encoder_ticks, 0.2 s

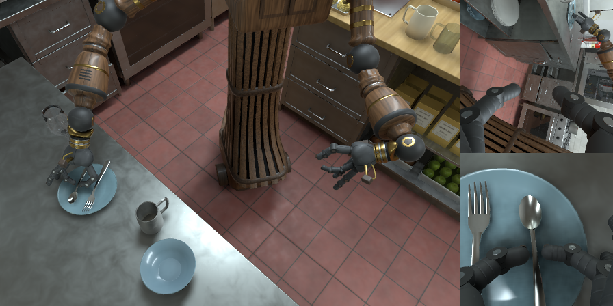R joints -17 63 69 56 -32 101, 434 -768 21, 47 -32 -83, -41 -90 12, 12, tips 0 -17 129, 23 83 142, 0 13 131, -23 82 143. L joints 40 -4 52 -121 106 -103, 599 2 154, -29 -84 -47, -26 -40 88, 36, tips 0 28 145, 23 -103 129, 0 -26 146, -23 -102 129. Torso joints 921. Camera 1098 -412 1041, -55 13 -82, 22 98 1
1856,2766,2828,2689,1687,3203,12,0,-17,129,23,83,142,0,13,131,-23,82,143,2505,2005,2640,669,3252,878,36,0,28,145,23,-103,129,0,-26,146,-23,-102,129,921

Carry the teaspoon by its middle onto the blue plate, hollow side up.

1850,2769,2831,2691,1690,3206,17,0,-18,129,23,99,133,0,17,131,-23,98,133,2500,2004,2650,669,3254,882,36,0,28,145,23,-103,129,0,-26,146,-23,-102,130,921
